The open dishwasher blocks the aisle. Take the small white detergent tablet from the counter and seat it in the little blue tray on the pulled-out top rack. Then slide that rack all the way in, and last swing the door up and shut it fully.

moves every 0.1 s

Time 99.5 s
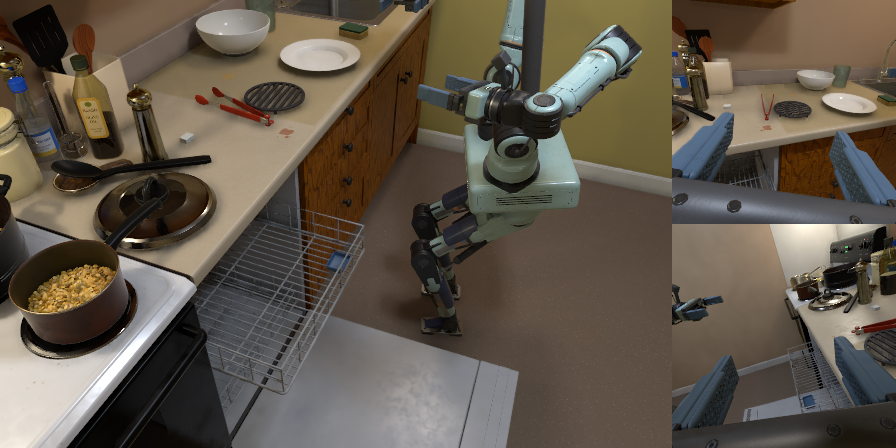C540 R547620631455507411412512545094e643599663 L553617502426507567567514573094e647606517

hold
R500498500 L500498500
R500492500e500494501 L500493500e499493501
R500484500e501486502 L500484500e499485501
R499476500e501479502 L499476500e498478502
R499470500e501477502 L498469500e498475502
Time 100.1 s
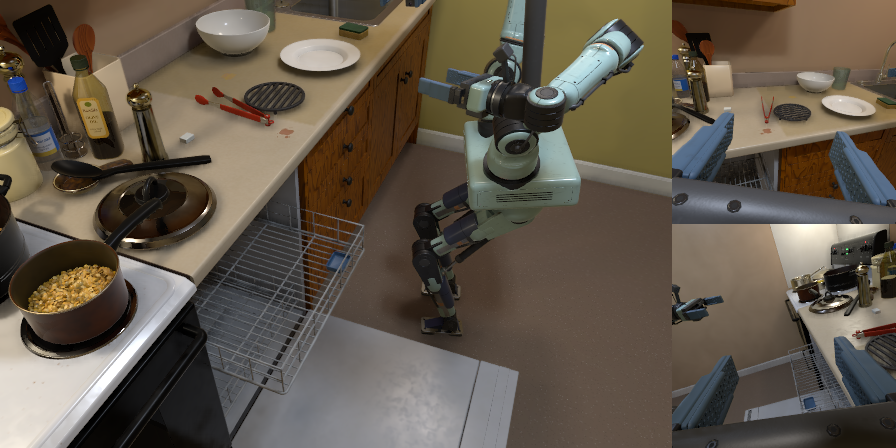C540 R547615631456507411411512545094e643595663 L553613502426507567567514573094e647602517

R499469500e501476501 L499469500e497475502
R499470500e501475501 L500471500e498475502
R499473500e500475501 L500474500e498475502
R499475500e499474501 L499475500500500501500e497475502
R499474501500500501500e500474501 L499474500e496474503
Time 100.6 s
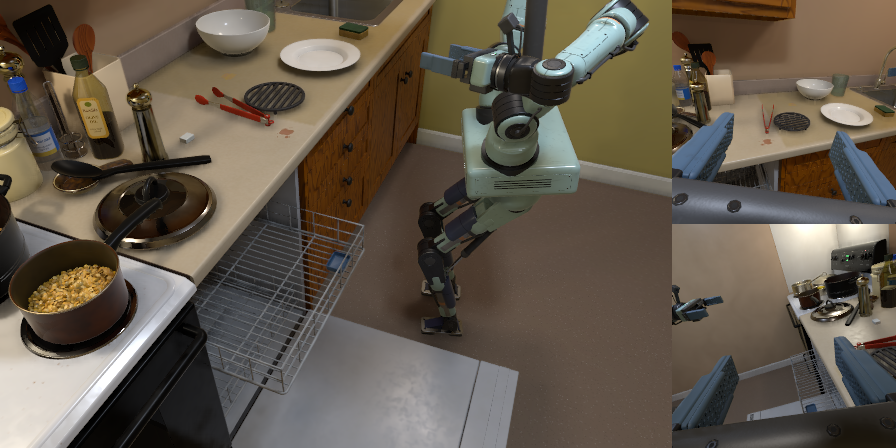C540 R546602631455507411412512545094e643585664 L552600502426507567567514573094e646591518

R500474501e500474501 L499474500e496474503
R500475500e500474501 L499475501e495474504
R499476500e499474500 L499476501e495475504
R500479500e499475500 L500478500e494476505
R500484500500500499500e499477500 L501483500500500499500e494478505
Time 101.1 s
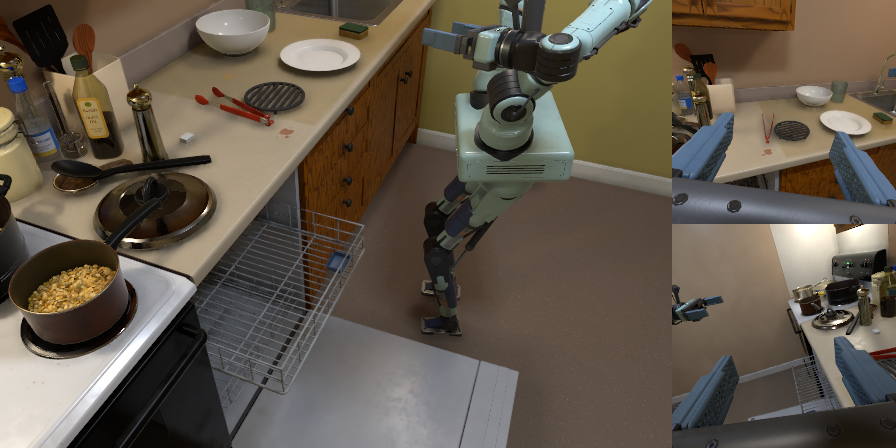C540 R546591631455506411412511545094e643573664 L552589502426506567567514573094e644580520

R502492500 L502491500e495486504
Le497493503
hold
L504499499
hold
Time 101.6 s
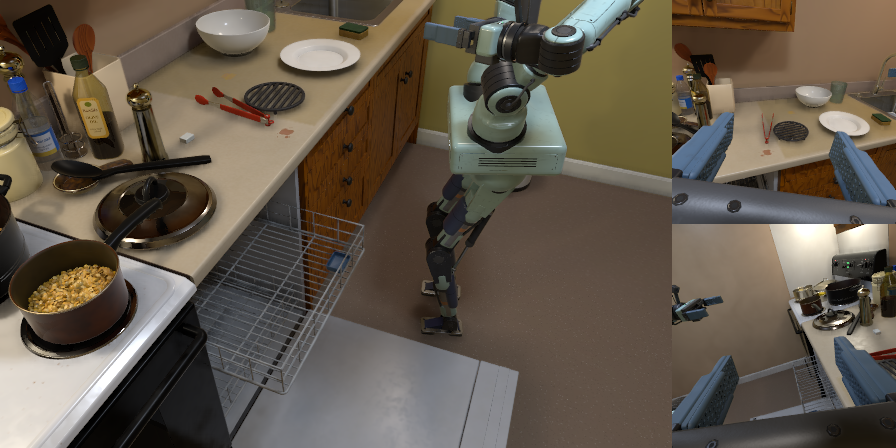C540 R547589631455507411412512545094e644570664 L553587502426507567567514573094e642577521

hold
L491503502499499498500
L486507504497498496496
L474515508495497492500
L460521512493495489497
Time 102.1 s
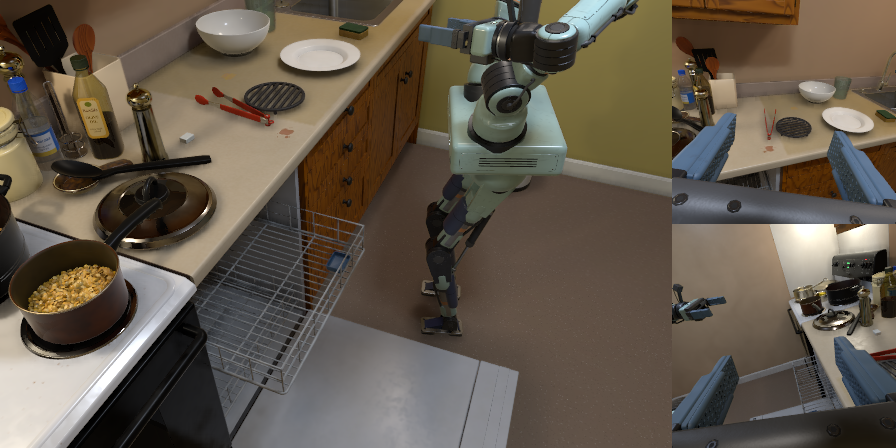C540 R547589631455507411412512545094e643570664 L549589503425512565566513574090e640575522

R499500500 L448528515492494486500
L442531517492494485497
L441533518493494485500
L442533518494494486497
L442532519494495487500
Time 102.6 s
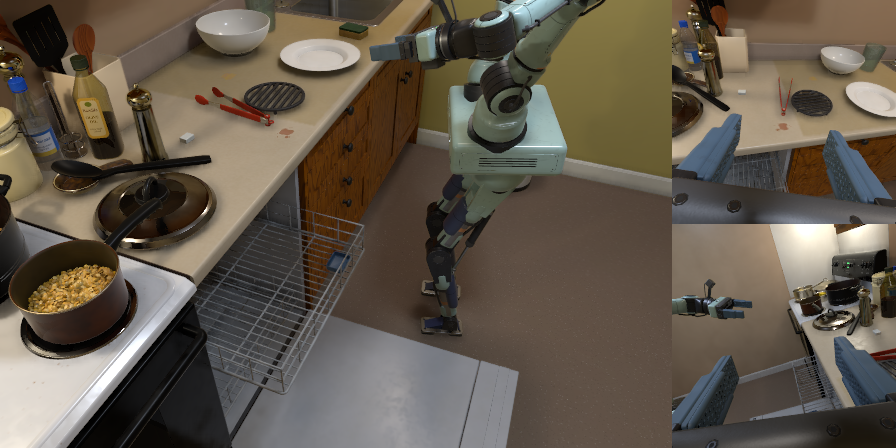C540 R547589631455507411412512545094e644570664 L525602510425535556562508578081e626569524

L442532520495495488496
L441532520496495490500
L441532520497495491497
L442531520497496492500
L442531520498496493497
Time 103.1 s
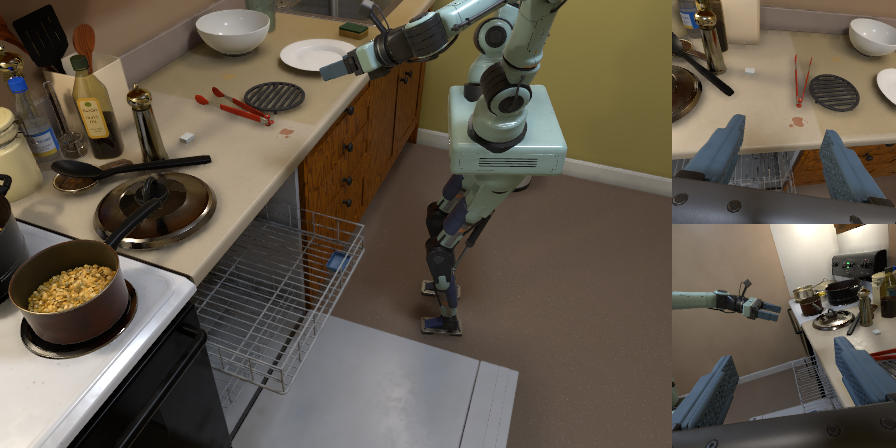C540 R547589631455507411412512545094e644570664 L502615518428549549558503581074e606568523

L442531521498496494500
L441531521499496495497
L441531521499496496500
L441531520500496497496
L441531520500496498500
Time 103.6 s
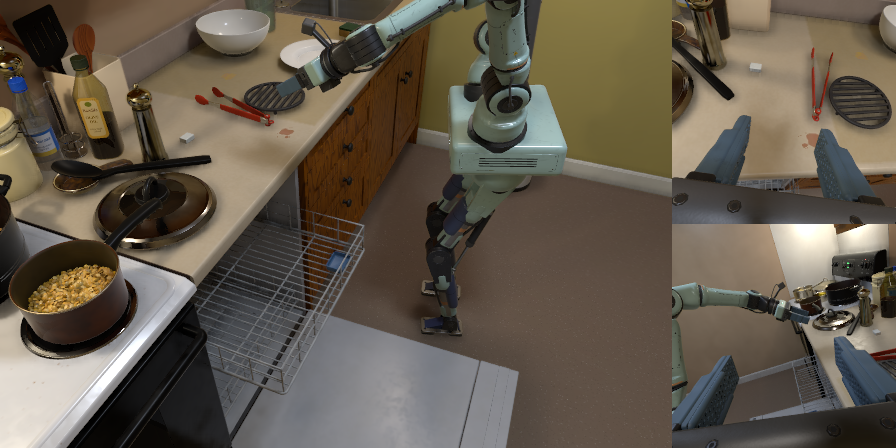C540 R547589631455507411412512545094e644570664 L474631528431557544553500585064e582572524

L441531520500496500497
L441530520501496501500
L441531519501495501500
L440530518501495502500
L440531518501494503500
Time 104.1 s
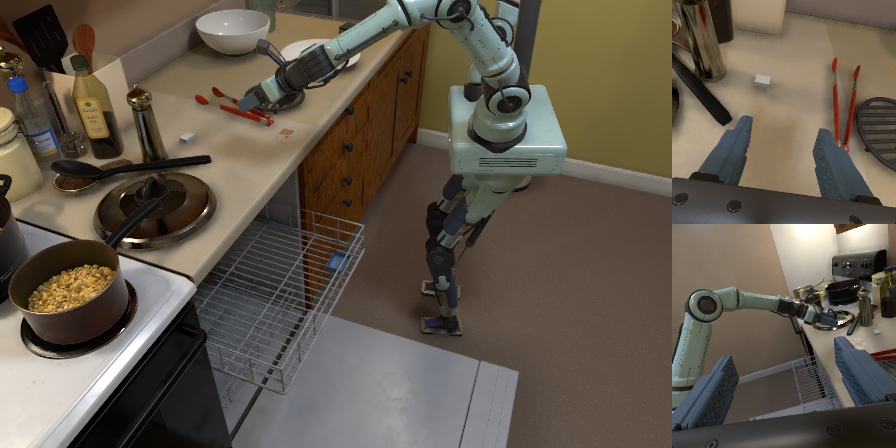C540 R547589631455507411412512545094e644570664 L448645536428557540548499588061e559584528

L439530518501494504500
L440530517501493505500
L442529515501493506500
L448526512501493506500
L459520509500494506500
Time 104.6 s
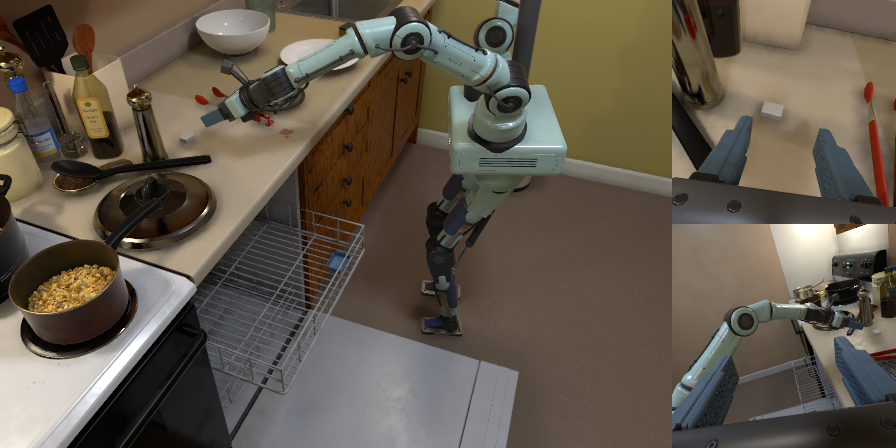C540 R547589631455507411412512545094e644570664 L425657543422553535540500591061e540604535

L472512506500496505500
L485505503500497503500
hold
hold
hold
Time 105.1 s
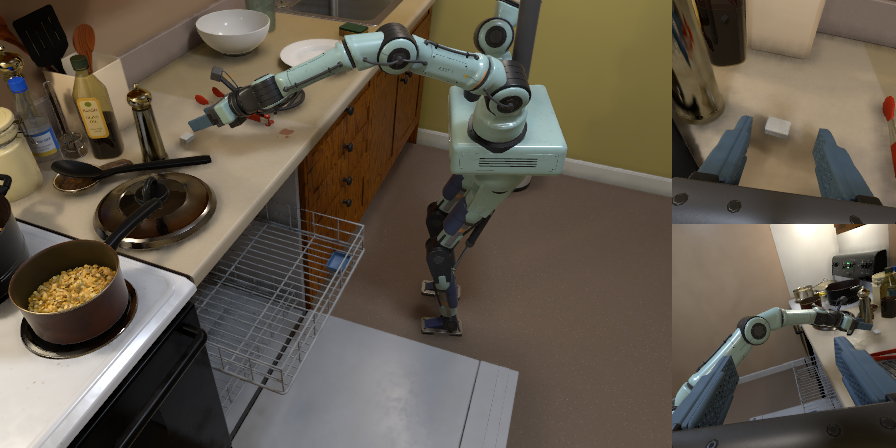C540 R547589631455507411412512545094e644570664 L416662545418549530535501593061e535612537

L496502501500500501500
L491505502501499502500
L485511504502497503500
L480515506502495504500
L479518506502495505500
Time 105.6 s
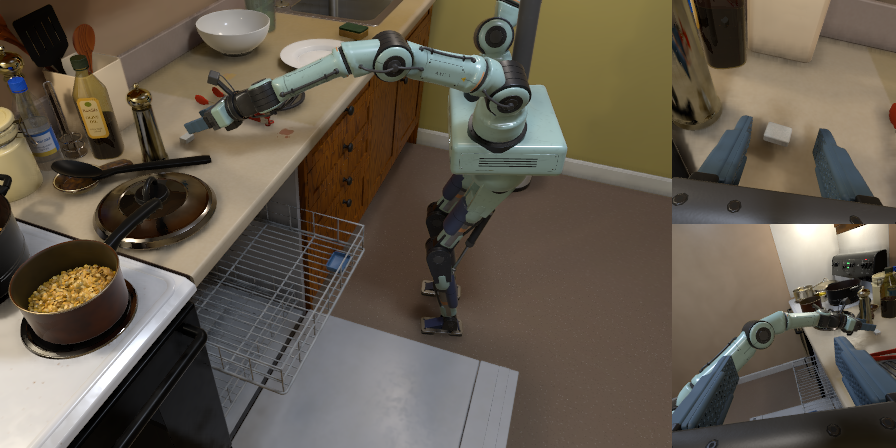C540 R547589631455507411412512545094e644570664 L412665546416546529533501594061e533618538

L480519506502496505500
L483518504502497504500
L487518504
L491515502
L495513502500499501500
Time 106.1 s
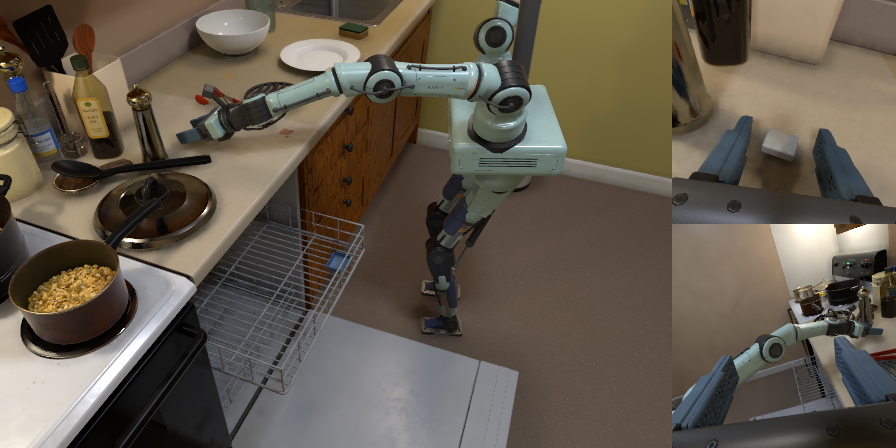C540 R547589631455507411412512545094e644570664 L405673548413541526529500596061e529633541

L497508501
L499504500
hold
L500500499500500500465
L500500500
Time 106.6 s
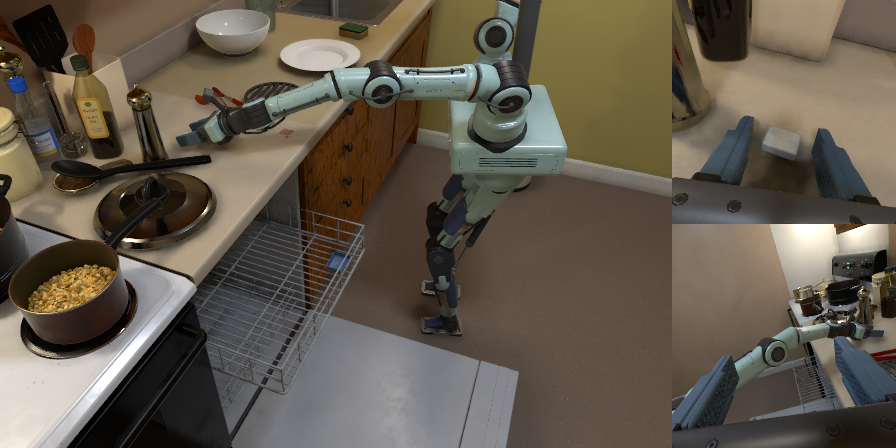C540 R547589631455507411412512545094e644570664 L404675548412540526528500596044e528635542

hold
hold
L500499500
L501495499
L505488498
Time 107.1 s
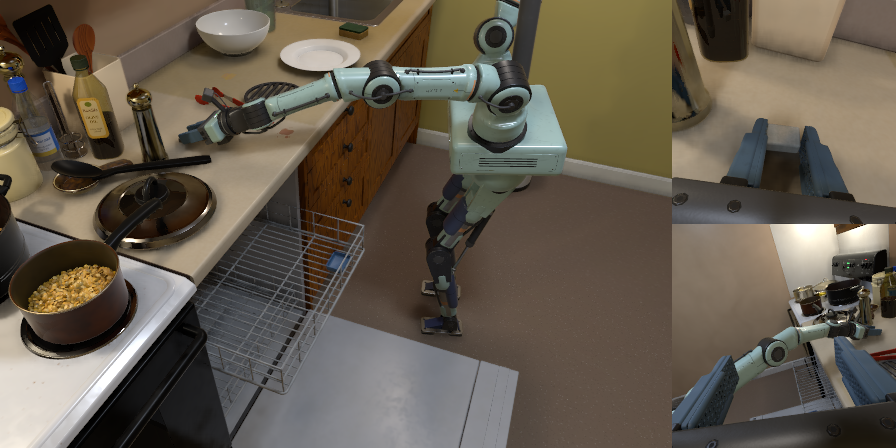C540 R547589631455507411412512545094e644570664 L404675548412541526528500596033e528635541

L515479494500501499500
L527473491499502497500
L542472487499503495500e526430476
L552475486499504494500e533431474
L559481484498505494500e538437473
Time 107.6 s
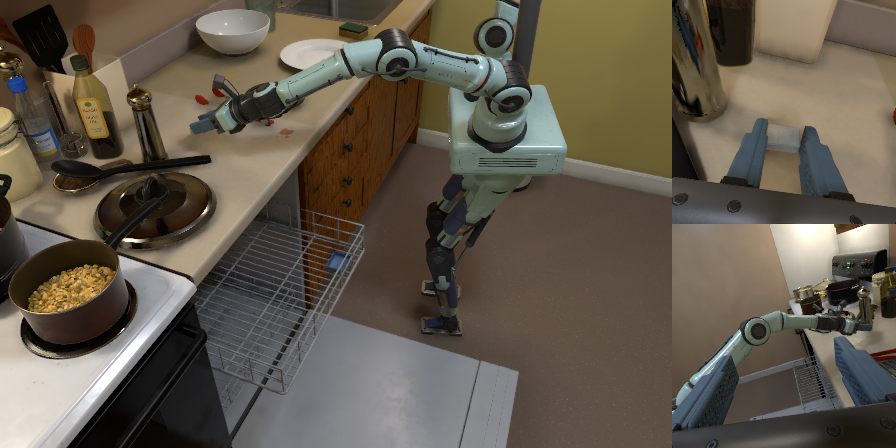C540 R547589631455507411412512545094e643570664 L416664544415544527530500595033e536611533

L562485483498505494500
L563489482498505493500
L563492482498505493500
L563494482498505493500
L563496481498504494500
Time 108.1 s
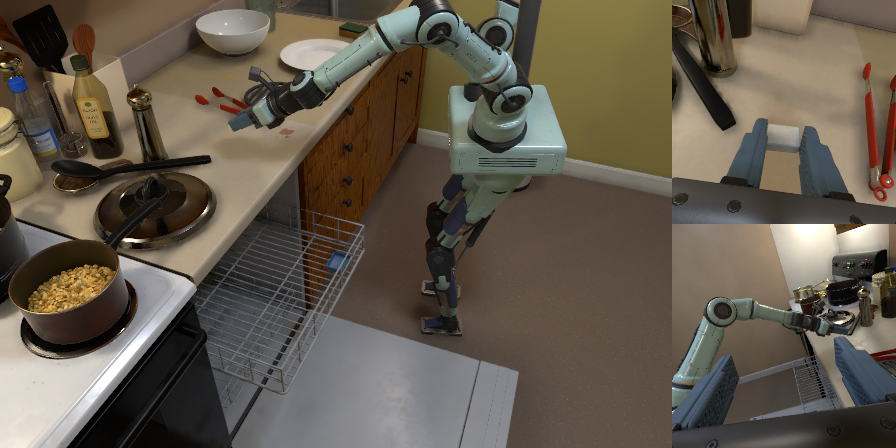C540 R547589631455507411412512545094e643570664 L441659537420552531537500593033e554590524

L563497481497504494500
L563498481497504494500
L563499481497504493500
L564500481498504493500
L564500481498503494500
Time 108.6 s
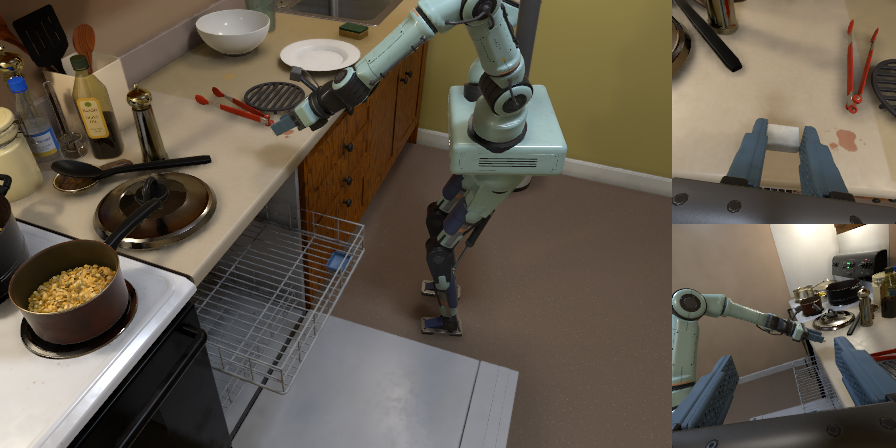C540 R547589631455507411412512545094e643570664 L471657529428561533543501590033e573578521

L564501481498503494500
L564501481498503494500
L563502482498503494500
L563502482498502494500
L563503482498502495500
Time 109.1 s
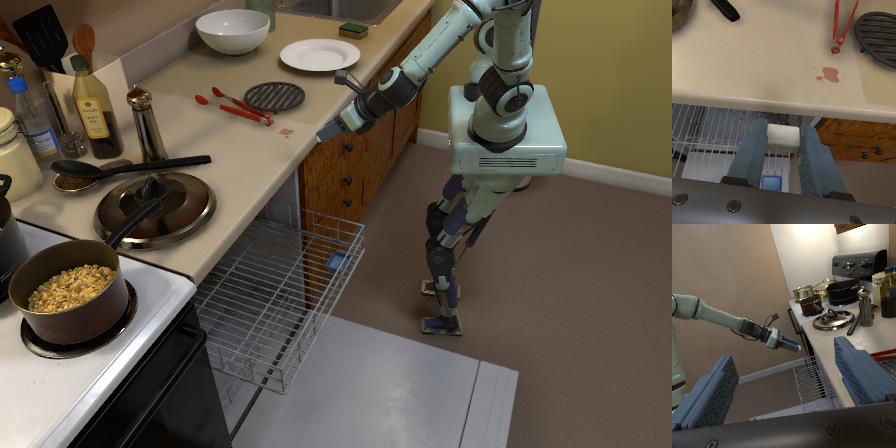C540 R547589631455507411412512545094e643570664 L496657522434567534546500589033e591570522

L559503483498502495500
L553503485498502496500
L540503489
L528502492499500498500
L514501496
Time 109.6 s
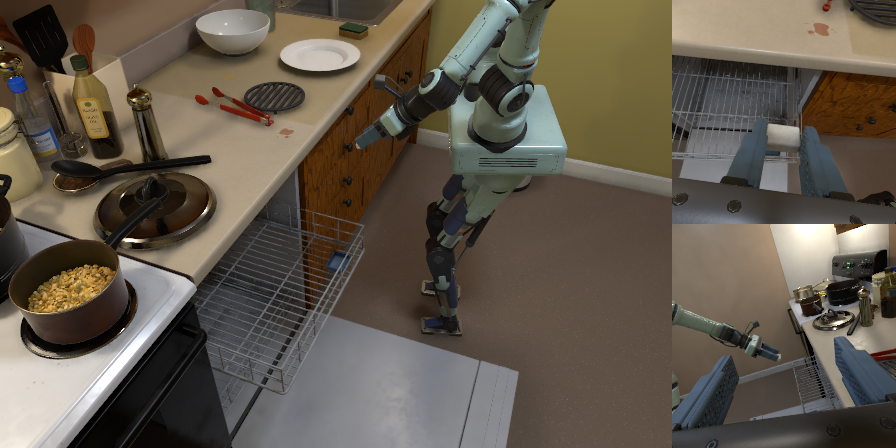C540 R547589631455507411412512545094e643570664 L519658516438571534548500588033e604567525

hold
L501501499500500499500
hold
hold
hold
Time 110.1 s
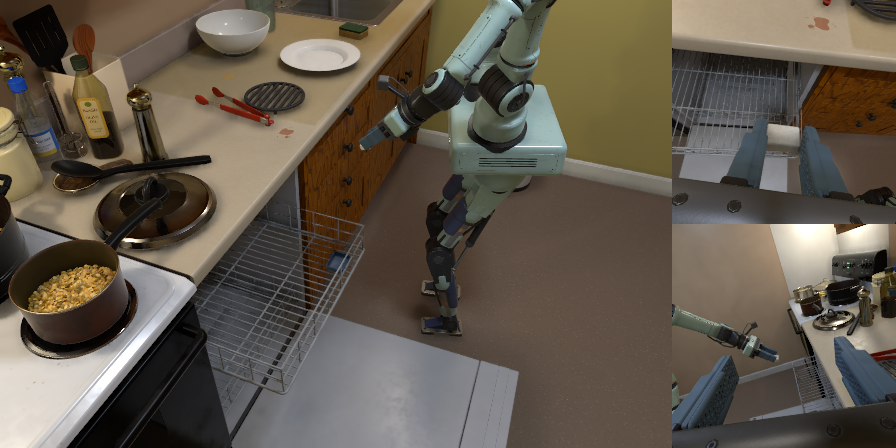C540 R547589631455507411412512545094e644570664 L521658515439572533548500588033e604567526

R500502500 L501502500
R501506500500500499500e500505501 L502506499e502506499
R501512500e501509501 L503512499e503512498
R502517499e501515501 L503518499500500499500e504519498
R503520499e501520501 L503520500e505524499
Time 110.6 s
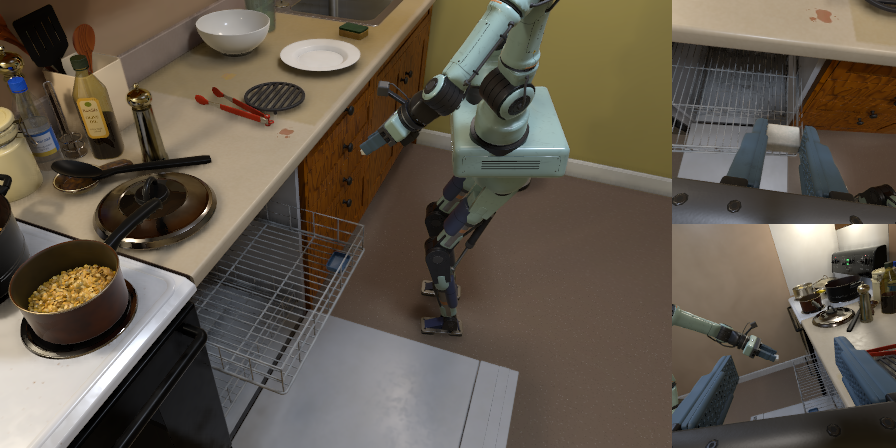C540 R546592631455507411412513545094e644572664 L521662515439572533548500588033e605570525

R501524500e500524502 L500523500e504527499
R499528501e499526502 L498528500e502529498
R498530500e499526502 L498530500e500530497
R499527500e499526501 L498527500500500501500e502529498
R499526500e500526501 L499526500e502528499
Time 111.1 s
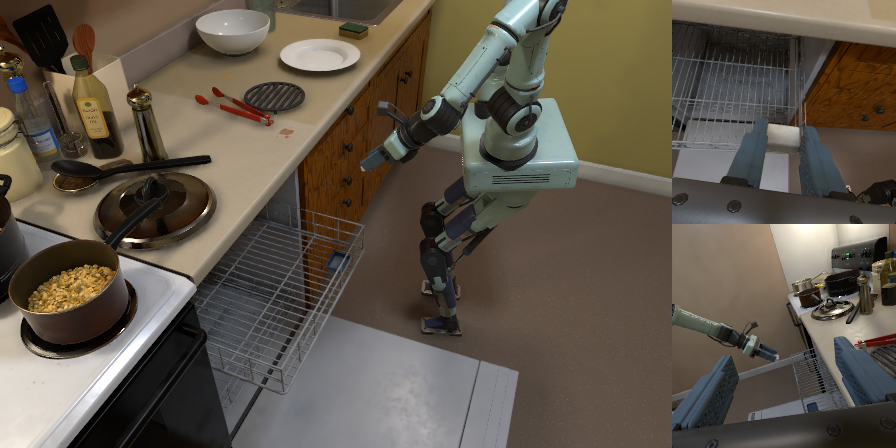C540 R547605631455507411412513545094e644583665 L522675515440572534548500588033e606583524

R500525500e500526501 L499525500e502527500
R499525500e500525501 L499525500e501527500
R499524500e500525500 L499523500e502526500
R499524500e499525500 L499524501e502526499
R500525500e499525500 L499525501e501526499
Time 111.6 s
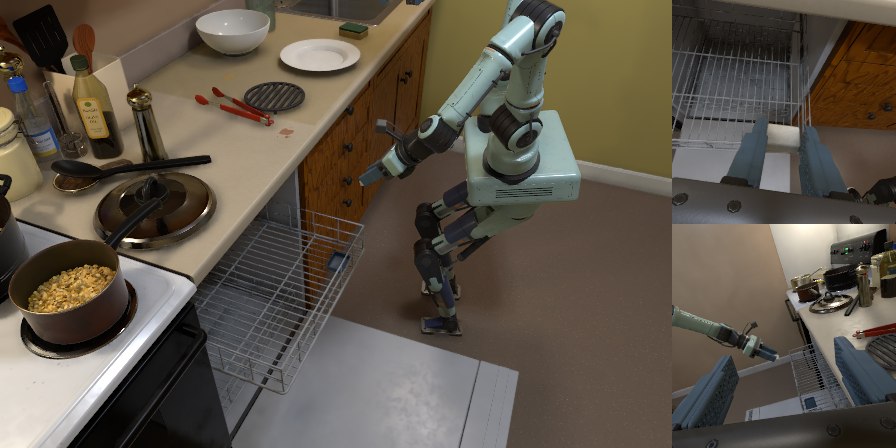C540 R547616631455507411412513545094e643594665 L521685515439572534548500588033e606594524

R500525500e500525501 L499525500e500526499
R500526500e499524501 L499526500e499525500
R499525500e499524501 L500525500e499525500
R499525500e499524500 L500525500e499525500
R499526500e499525500 L499526500e499525500
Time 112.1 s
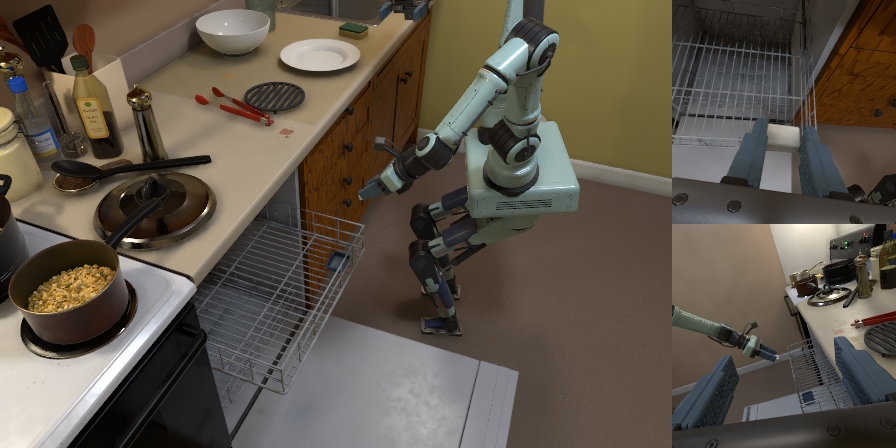C540 R547626631455507411412513545094e643605665 L521696515439572533548500588033e606605524

R500526500e499525500 L499526500e499526500
R500527501e499526501 L499527500e498526500
R500526500e499526501 L500526500e499526501
R499527500e499526501 L500527500e499526501
R499526500e499526500 L500526500e500526501
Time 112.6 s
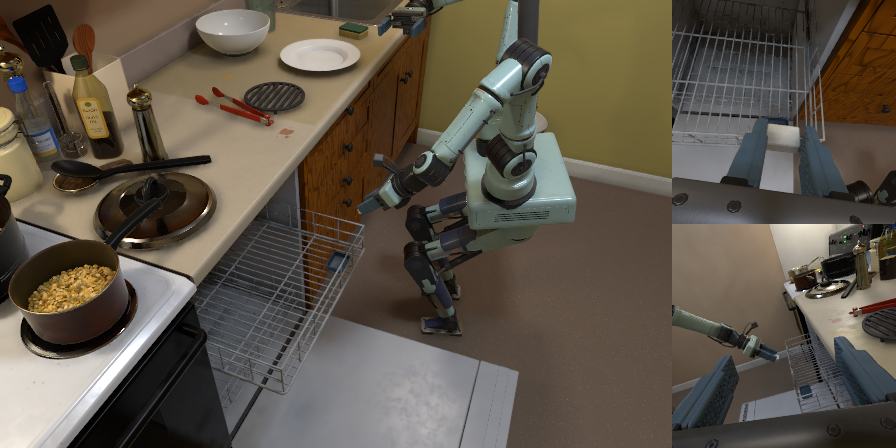C540 R546639631455507411412513545094e643616665 L521708515439572533548500588033e606617524

R499526500e499527500 L499526500e499526501
R500526500e500527500 L499525500e499526502
R500526500e500528500 L500526500e499526502
R500525500e500528500 L500525500e500526502
R499524500e500528500 L500524500e501526503
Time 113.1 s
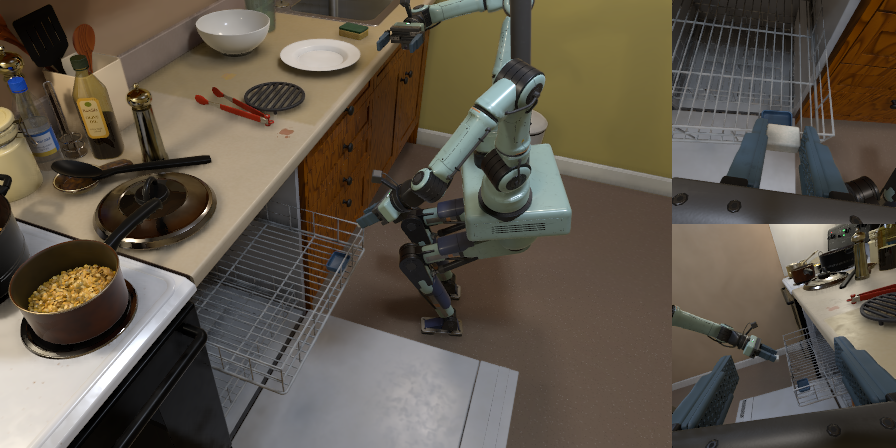C540 R546650631455507411412513545094e643628665 L521720515439572533548500588033e605628524

R500524500e500528500 L499523500e501526503
R500525500e500528500 L500525500e500526503
R500524500e501528500 L500524500e500526503
R500524500e501528500 L500524500e499526503
R501523500e501527500 L500523500e500525503
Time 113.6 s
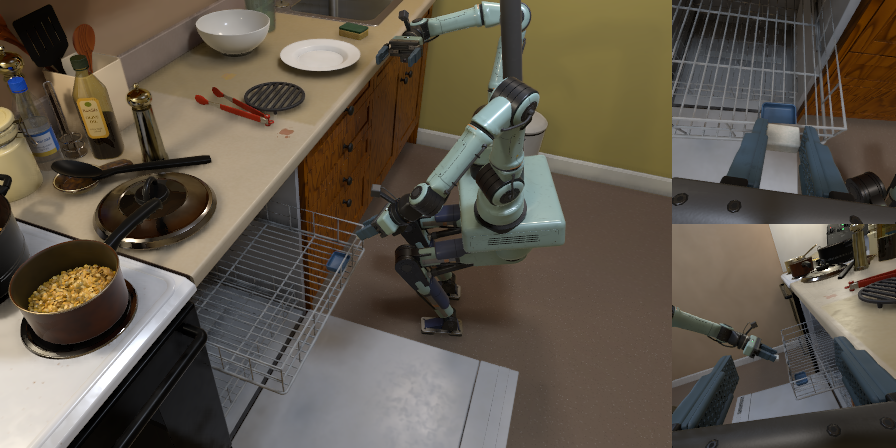C540 R546660631455507411412513545094e643641665 L521729515439572533548500588033e605640526

R501520500500500501500e502526500 L500521501e501523503
R501516500e502521500 L501516500e502519503
R501511500e501515500 L501511500e501513502
R501507500e500507500 L501507500
Re500503501
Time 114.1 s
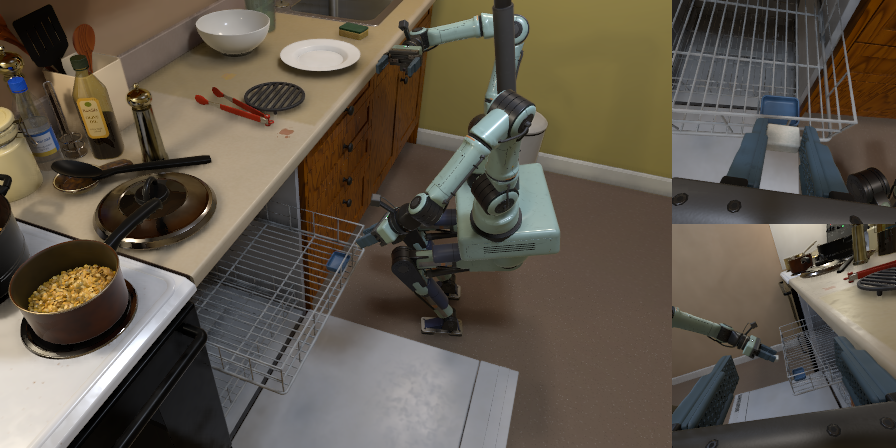C540 R547667631455507411412512545094e644649665 L521737515439572533548500588033e606647527

hold
hold
L499501500
L497501501499500499500
L493501503498499497500
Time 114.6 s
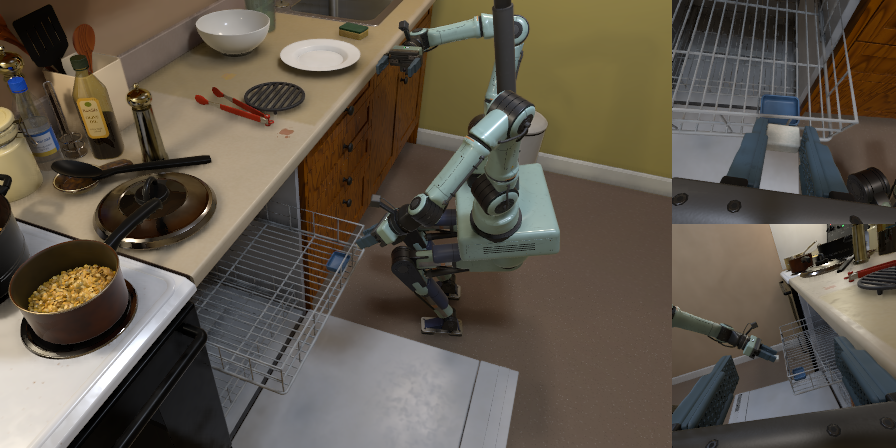C540 R547667631455507411412512545094e644649665 L521737515439572533548500588033e605647527

L487501507496498492500
L481501509494497488500
L475502512492496485500
L473505513492496484500
L472509514492495484500
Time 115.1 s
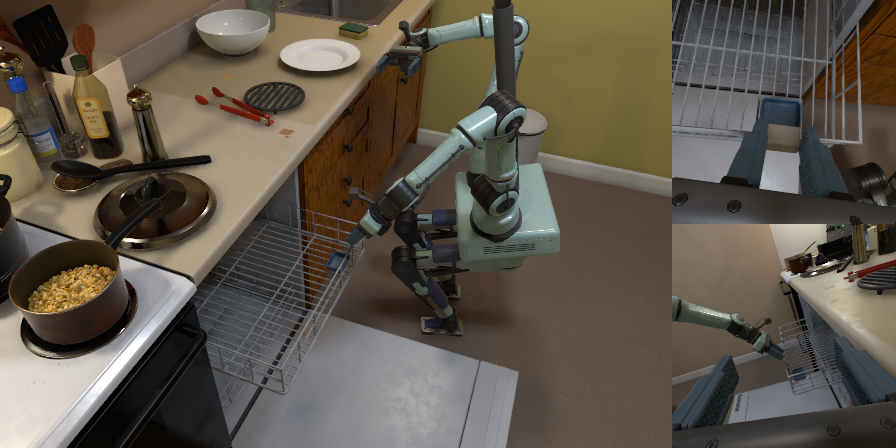C540 R547668631455507411412512545094e644649665 L513738519452584524545500589033e600648528

L473515512492495484500
L476524511492495486500
L481533509494496487500
L488537506496497491500
L493536503497498495500
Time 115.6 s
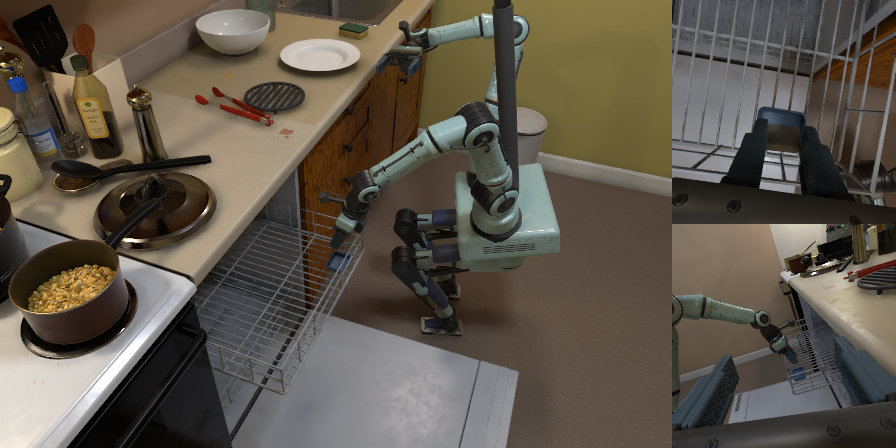C540 R547668631455507411412512545094e644649665 L503749524470594513539500592033e584655524

L497532501498499498500
L500527501
L501522501500500499500
L500518500
L500515500
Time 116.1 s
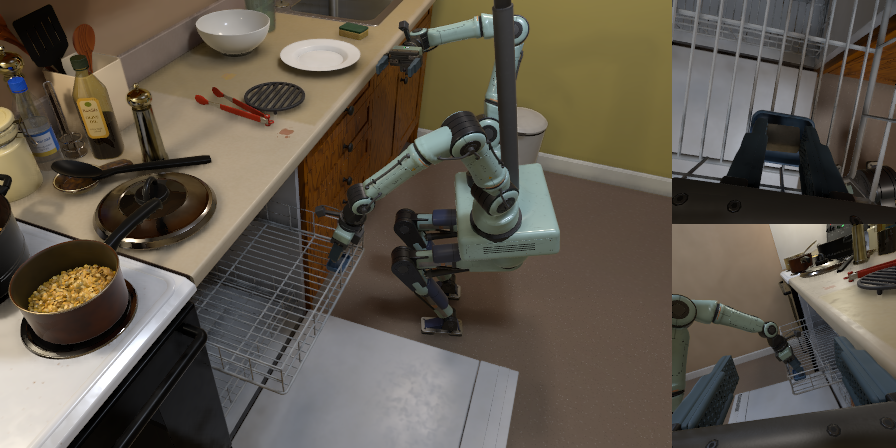C540 R547668631455507411412512545094e644649665 L502760524472595512539500592033e578659522

L500513499500500500510
L500508500500500500508
hold
hold
hold
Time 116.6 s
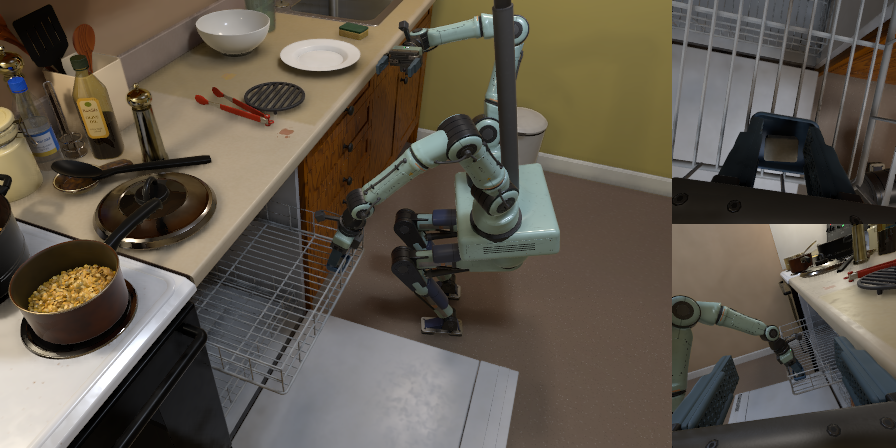C540 R547668631455507411412512545094e644649665 L502764524472595512539500592041e576660521

hold
L500495500
L500488500
L500475499
L501464498501499501500
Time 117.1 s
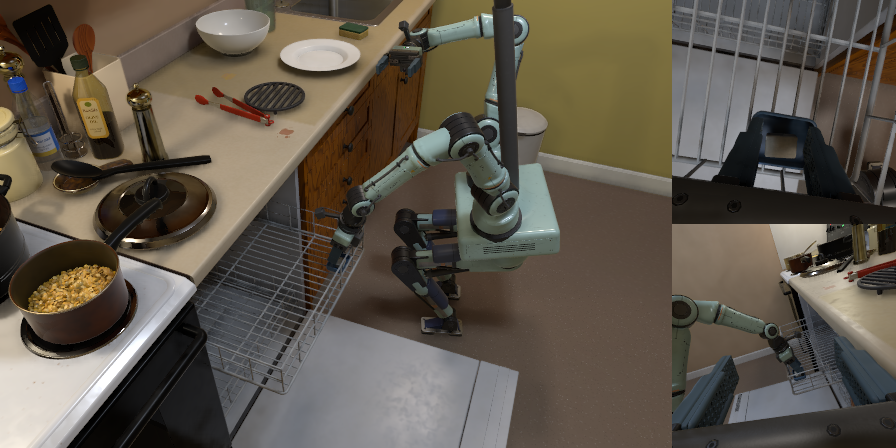C540 R547668631455507411412512545094e644649665 L502760524472595512539500592041e578659522

L503453494502498502500
L506448489503496504489
L513453480505494506500
L520464471507492508482
L527483462509489510500
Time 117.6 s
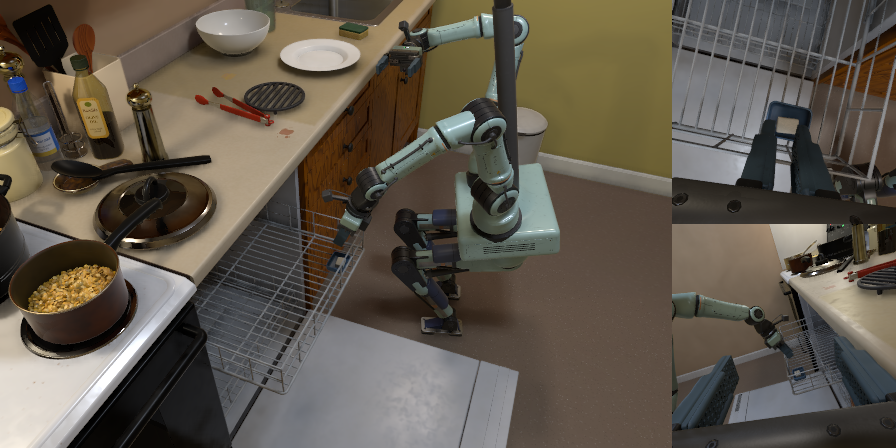C540 R547668631455507411412512545094e644649665 L506740518465592515532497595019e591651526

L530500458511488512490
L527520458511488512500
L520533463511489511492
L506538474508491509500
L493535486506494506500
